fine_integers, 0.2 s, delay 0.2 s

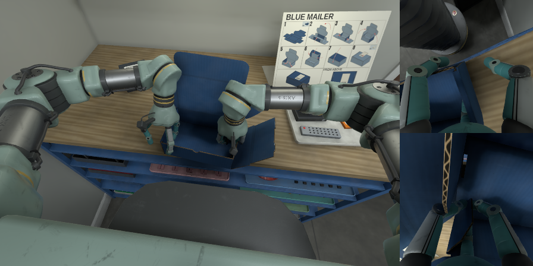R 458 -51 878, 12 -4 -99, 44 90 2, 2, tips 0 -6 146, 5 8 146, -7 8 147. L 406 173 900, -34 6 -94, -5 100 9, 75, tips 0 46 146, 39 -22 147, -39 -23 146. Base. Head 7 55. Camera 95 9 1430, 57 7 -82, 13 -99 0
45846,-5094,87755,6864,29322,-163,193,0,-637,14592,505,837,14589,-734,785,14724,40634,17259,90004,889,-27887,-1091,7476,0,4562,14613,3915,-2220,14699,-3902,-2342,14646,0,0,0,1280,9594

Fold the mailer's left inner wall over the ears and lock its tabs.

46319,-5355,87938,6758,29357,-171,0,0,-479,14528,519,224,14549,-477,322,14549,41735,15007,90029,-2236,-28854,-734,6909,0,4608,14622,3712,-2219,14599,-3706,-1246,14644,-15,1,1,1301,9575
